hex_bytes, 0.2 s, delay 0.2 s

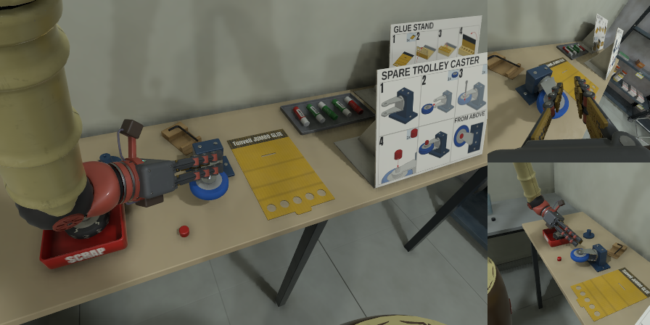R -48 417 399, 62 42 66, 78 -44 -45, 26. Base. Camera 562, 4 72 69, 100 -6 0

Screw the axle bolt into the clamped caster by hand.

82A8098038B45B36EDCE4800800800
